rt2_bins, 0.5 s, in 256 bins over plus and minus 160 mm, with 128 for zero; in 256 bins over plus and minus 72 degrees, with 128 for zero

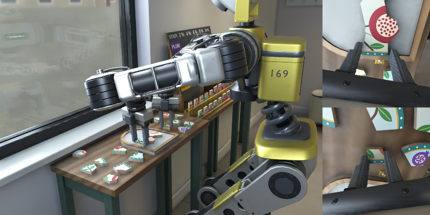R 357 -119 23, 0 0 -100, -97 -25 0, 28. L 376 78 33, -2 -9 -100, -95 32 -1, 49. Base. Camera -106 953 488, 39 -86 -32, -91 -40 -3

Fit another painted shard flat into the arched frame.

0 127 134 162 128 128 155 202 127 145 147 130 128 146 161 128 128 128
